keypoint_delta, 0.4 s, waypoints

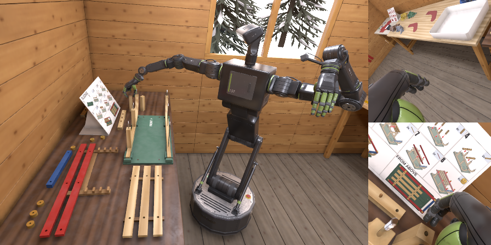R -374 700 1651, 1 100 1, -97 1 -23, 35, tips 15 22 124, 23 72 125, 7 72 126, -10 40 66, -22 39 59. L 547 342 814, 0 100 -1, 42 1 91, 96, tips 15 12 123, 21 -106 124, 4 -106 125, -13 -107 122, -28 -104 102. Base. Camera 831, 4 48 87, 100 -7 0

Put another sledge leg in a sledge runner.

R500517500504500501496500499t500500500i500500500m500500500r500500500l501500499 L500500500500500500500500500 B500500500
